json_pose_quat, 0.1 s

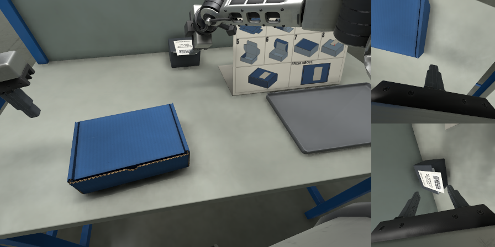R 705 -239 135, 71 2 -70, -70 12 -71, 68. L 486 210 145, 2 -11 -99, 6 99 -11, 0. Base. Head -18 50. Camera 113 -24 437, 61 -20 -77, -31 -95 0
{"right": {"position": [0.705, -0.239, 0.135], "rotation": [0.296, -0.617, 0.686, -0.249], "gripper": 0.068}, "left": {"position": [0.486, 0.210, 0.145], "rotation": [0.012, 0.028, 0.998, -0.055], "gripper": 0.000}, "base": [0.000, 0.000, 0.000], "head": [-0.316, 0.871]}

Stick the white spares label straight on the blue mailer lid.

{"right": {"position": [0.719, -0.237, 0.118]}}
